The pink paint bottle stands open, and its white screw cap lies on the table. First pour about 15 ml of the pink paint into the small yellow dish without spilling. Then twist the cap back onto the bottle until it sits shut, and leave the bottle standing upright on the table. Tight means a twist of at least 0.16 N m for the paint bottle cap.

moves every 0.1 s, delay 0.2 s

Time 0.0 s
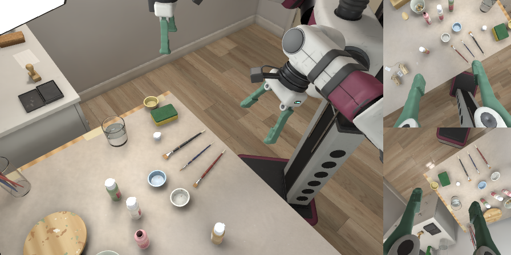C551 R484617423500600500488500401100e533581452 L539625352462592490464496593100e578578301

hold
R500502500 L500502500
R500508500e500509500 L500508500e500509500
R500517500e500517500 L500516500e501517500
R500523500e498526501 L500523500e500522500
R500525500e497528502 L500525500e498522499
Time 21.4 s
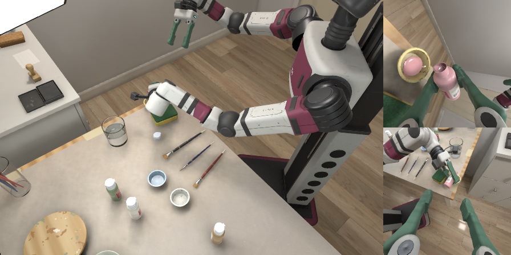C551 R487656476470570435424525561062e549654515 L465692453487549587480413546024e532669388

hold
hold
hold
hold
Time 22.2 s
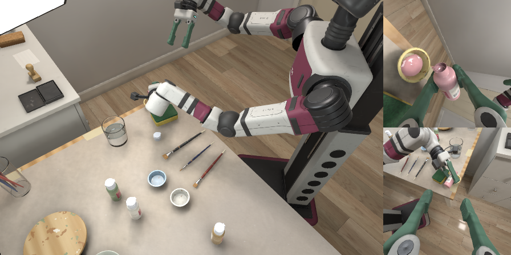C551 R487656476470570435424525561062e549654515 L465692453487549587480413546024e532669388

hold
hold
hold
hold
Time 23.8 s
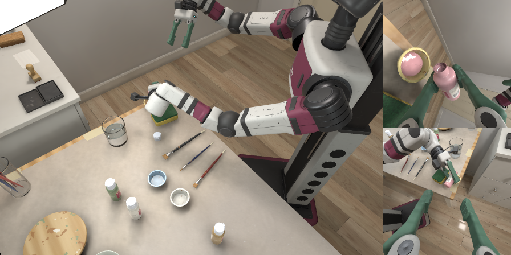C551 R487656476470570435424525561062e549654515 L465692453488548587478413545024e532669388

hold
hold
hold
hold
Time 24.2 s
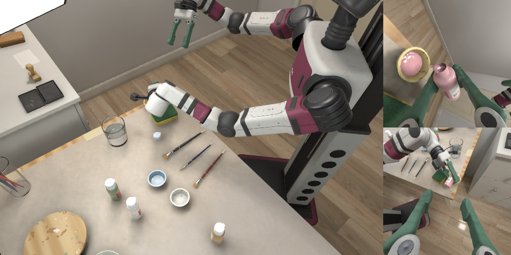C551 R487656476470570435424525561062e549654515 L465692453488548587477413544024e532669388

hold
hold
hold
hold
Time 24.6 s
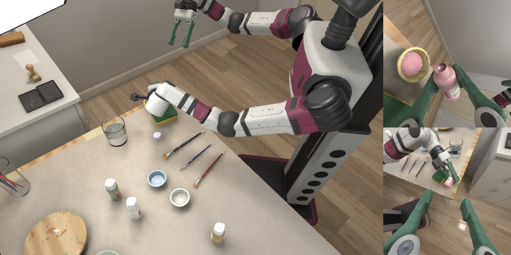C551 R487656476470570435424525561062e549654515 L465692453488548587477413544024e532669388

hold
hold
hold
hold
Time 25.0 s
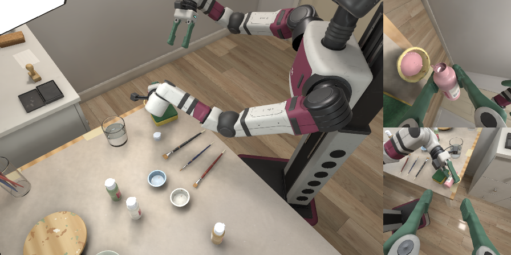C551 R487656476470570435424525561062e549654515 L465692453488548587477413544024e532669388

hold
hold
hold
hold
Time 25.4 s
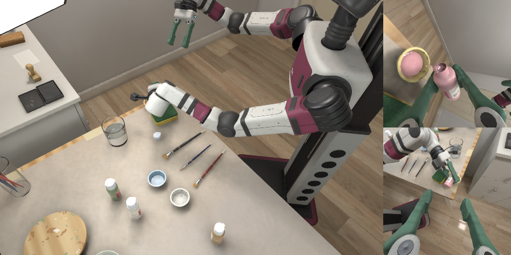C551 R487656476470570435424525561062e549654515 L465692453488548587477413544024e532669388

hold
hold
hold
hold
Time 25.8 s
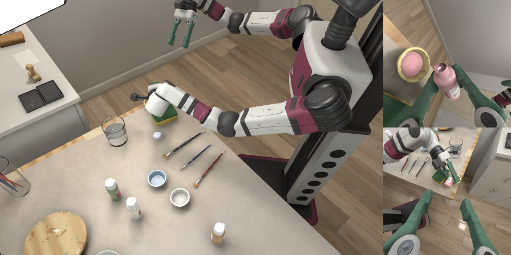C551 R487656476470570435424525561062e549654515 L465692453488548587477413544024e532669388

hold
hold
hold
hold
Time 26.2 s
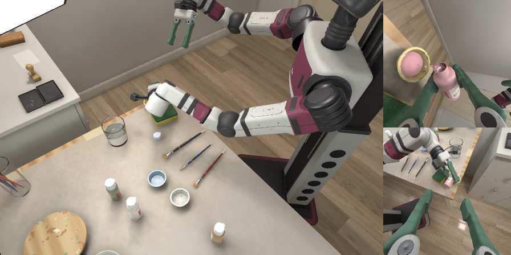C551 R487656476470570435424525561062e549654515 L465692453488548587477413544024e532669388

L500500500501500499500
L500500500501499498500
L500499500501499498500
L500499500501499498500
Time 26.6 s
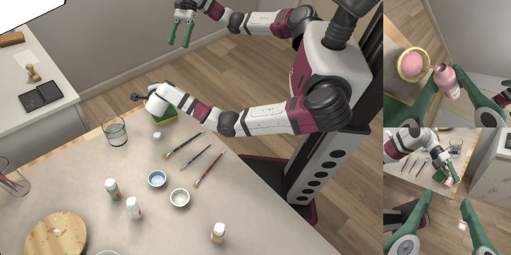C551 R487656476470570435424525561062e549654515 L465692453488547587476413544024e532669388

L500500500
hold
hold
hold
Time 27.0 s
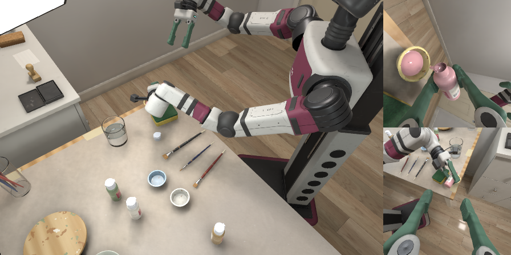C551 R487656476470570435424525561062e549654515 L465692453488546588473413542024e532669387

hold
hold
hold
hold
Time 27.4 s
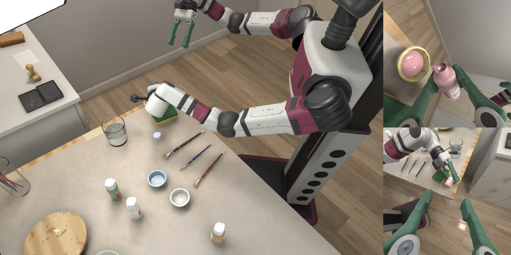C551 R487656476470570435424525561062e549654515 L465692453488547588473413542024e532669388

hold
hold
hold
hold
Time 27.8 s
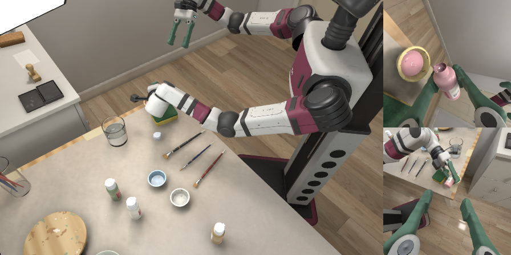C551 R487656476470570435424525561062e549654515 L465692453488547588473413542024e532669388

hold
L500499499499501503500
L501500499497502507500
L501501499494504511500
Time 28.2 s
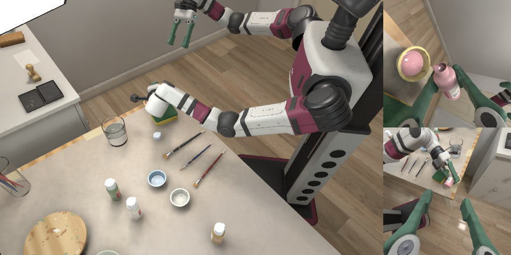C551 R487656476470570435424525561062e549654515 L465692453488547588473413542024e532669388

L501500499492505514500
L500500498492505515500
L500501498492504514500
L500500499494503512500
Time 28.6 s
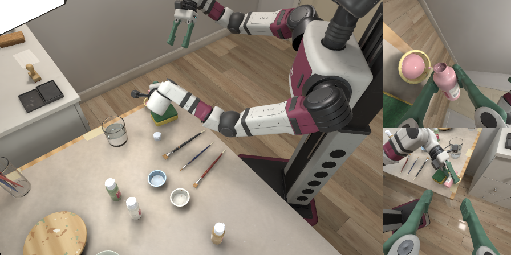C551 R487656476470570435424525561062e549654515 L466692452485551585490414550024e533670389

L500500499496502509500
L500500499498502504500
L500500500499501501500
hold
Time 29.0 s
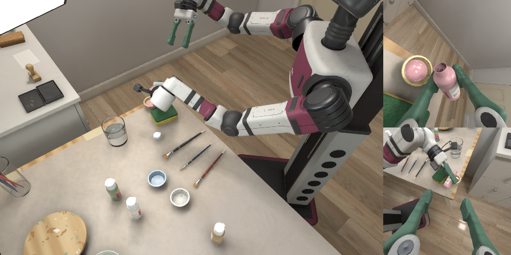C551 R487656476470570435424525561062e549654515 L465692452479556580508419558024e536672391

L500499500
hold
hold
hold
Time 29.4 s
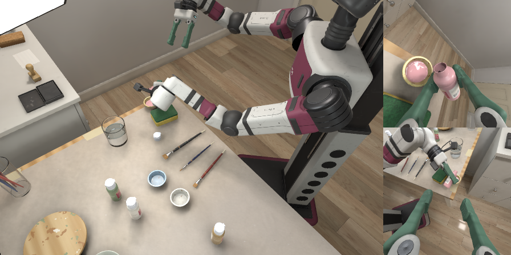C551 R487656476470570435424525561062e549654515 L465692452479556580510420559024e535672391

hold
hold
hold
hold
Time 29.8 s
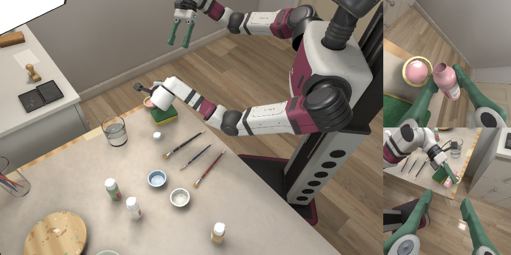C551 R487656476470570435424525561062e549654515 L465692452479556580509420559024e535672391

hold
hold
hold
hold
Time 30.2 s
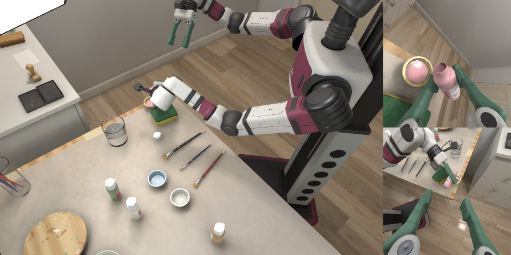C551 R487656476470570435424525561062e549654515 L465692452479556580509420559024e535672391

hold
hold
hold
hold
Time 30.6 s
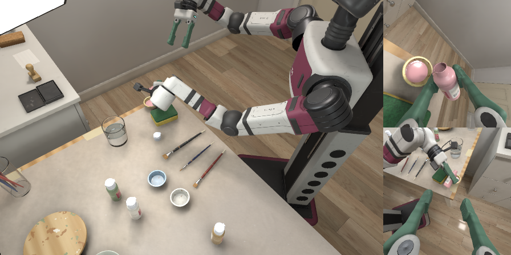C551 R487656476470570435424525561062e549654515 L465692452479556580509420559024e535672391

hold
hold
hold
hold
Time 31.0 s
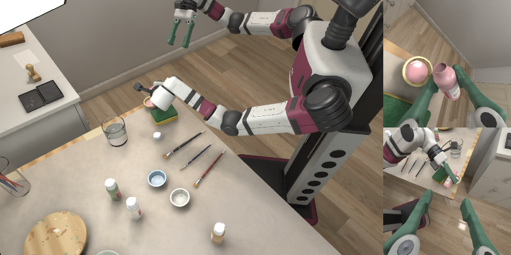C551 R487656476470570435424525561062e549654515 L465692452479556580509420559024e535672391

hold
hold
hold
hold
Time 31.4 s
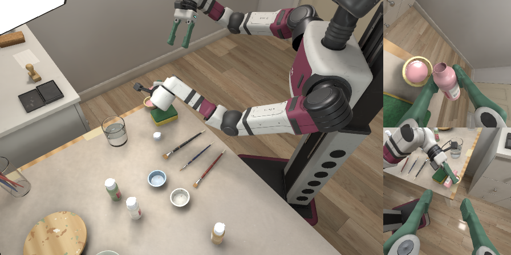C551 R487656476470570435424525561062e549654515 L465692452479556580509420559024e535672391

hold
hold
hold
hold
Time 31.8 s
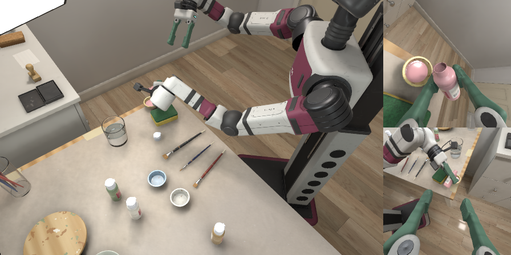C551 R487656476470570435424525561062e549654515 L465692452479556580509420559024e535672391

hold
hold
hold
hold
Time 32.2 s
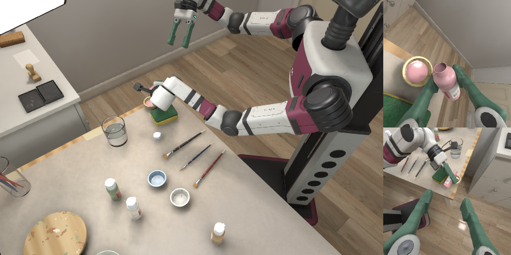C551 R487656476470570435424525561062e549654515 L465692452479556580509420559024e535672391

hold
hold
hold
hold
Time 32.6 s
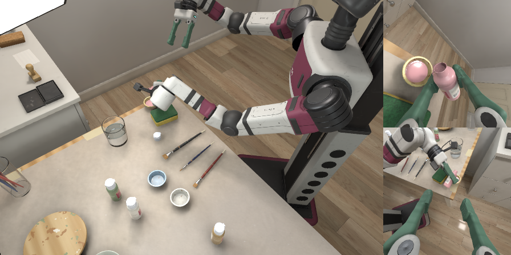C551 R487656476470570435424525561062e549654515 L465692452479556580509420559024e535672391

hold
hold
hold
hold
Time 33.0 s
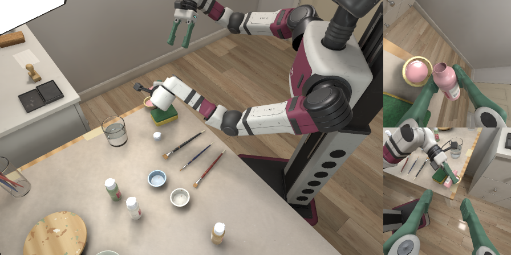C551 R487656476470570435424525561062e549654515 L465692452479556580509420559024e535672391

hold
hold
hold
hold
